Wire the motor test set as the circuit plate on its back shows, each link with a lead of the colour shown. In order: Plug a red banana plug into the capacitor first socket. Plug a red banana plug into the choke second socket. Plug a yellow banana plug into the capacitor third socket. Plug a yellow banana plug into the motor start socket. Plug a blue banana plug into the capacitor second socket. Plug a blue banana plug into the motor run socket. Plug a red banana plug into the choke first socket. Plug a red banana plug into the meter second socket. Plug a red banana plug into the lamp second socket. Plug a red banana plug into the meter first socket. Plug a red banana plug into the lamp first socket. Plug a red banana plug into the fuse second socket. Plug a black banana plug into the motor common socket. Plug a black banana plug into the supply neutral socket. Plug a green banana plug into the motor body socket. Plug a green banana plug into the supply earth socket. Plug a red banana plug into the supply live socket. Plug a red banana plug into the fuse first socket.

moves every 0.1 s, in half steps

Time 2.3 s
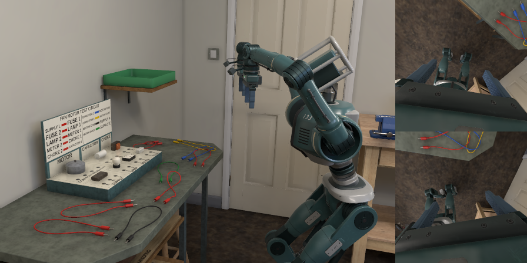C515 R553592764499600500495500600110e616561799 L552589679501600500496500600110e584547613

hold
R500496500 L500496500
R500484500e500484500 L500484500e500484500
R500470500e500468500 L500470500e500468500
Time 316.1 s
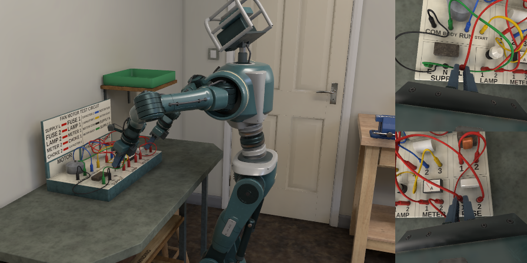C515 R438650721443582510518500598011e498584782 L415649652456587522545500589011e459569575

R504500499500502500500
hold
hold
hold
L500508502
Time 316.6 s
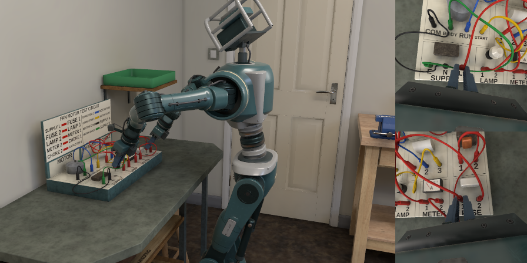C515 R439650721443582511519500598011e497584782 L415649652456587522545500589011e459569575

L499516506
R498504500e498494500 L499520506
R498508502498500500500 L499520504
R498510502 L500516500
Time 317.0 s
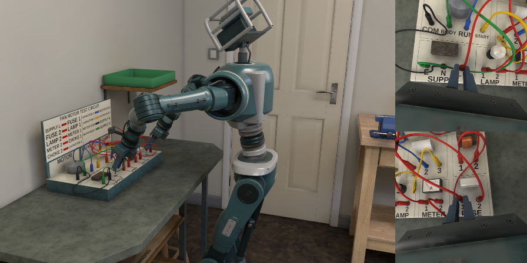C515 R438650721443582511519500598011e497584782 L415652653456587522545500589011e458571576

R500510500 L500510500
R500508498 L500508500
R500506498 L500508500
R500506502 L500506500
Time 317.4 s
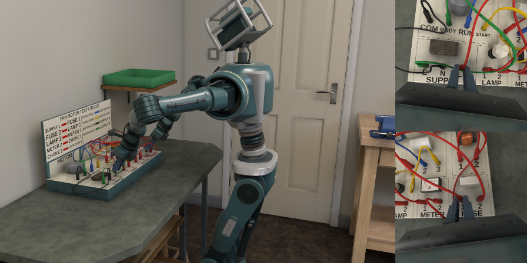C515 R438652721443582510519501598011e497585782 L415654653456587523545500589011e458571577

R500506502 L502506502
R498508502 L502508500
R498506500 L500506498
hold
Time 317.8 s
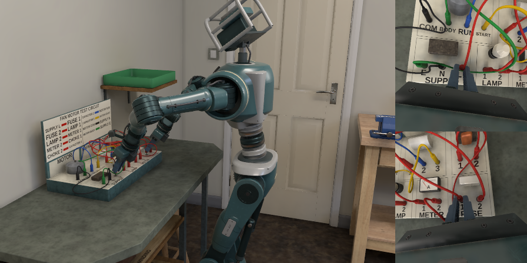C515 R438653721443582510519501598011e498585782 L415655653455586523545500589011e458572577

hold
L500512498
L500518500
L500522500
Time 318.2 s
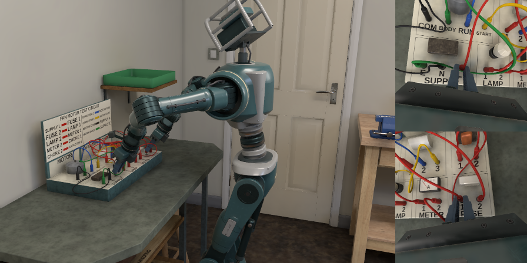C515 R438653721443582510519501598011e498585782 L415656653455586523545500589011e457573577

L500524500
L500528498
L500532498
hold
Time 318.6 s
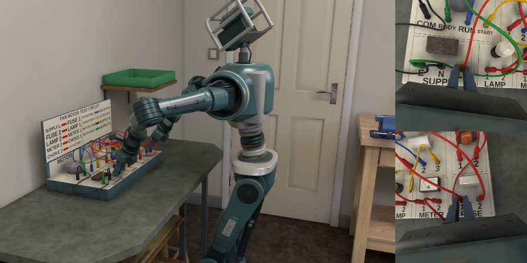C515 R438653721443581510519501598011e498585782 L415658653454586523545500589011e457574578

hold
R498510498 L500516498
R500518498 L500506498e495496507
R500524500 L500500500e497490503
